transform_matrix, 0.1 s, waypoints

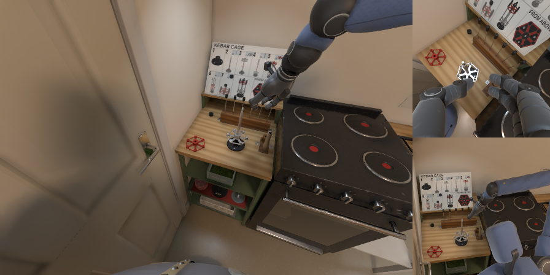R 715 -138 285, 41 15 -90, 51 -86 9, 31, tips 0 -28 176, 15 26 178, -15 27 178. Base. Camera 135 6 655, 69 10 -71, 15 -99 0
matrix: 0.756 0.508 0.413 0.715 0.493 -0.857 0.152 -0.138 0.432 0.088 -0.898 0.285; gripper: 0.031; thumb: 0.000 -0.028 0.176; index: 0.015 0.026 0.178; middle: -0.015 0.027 0.178
base: 0.000 0.000 0.000

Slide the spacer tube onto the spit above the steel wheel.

matrix: 0.834 0.482 0.268 0.718 0.475 -0.875 0.092 -0.182 0.279 0.050 -0.959 0.275; gripper: 0.034; thumb: 0.000 -0.029 0.177; middle: -0.015 0.028 0.178
base: 0.000 0.000 0.001
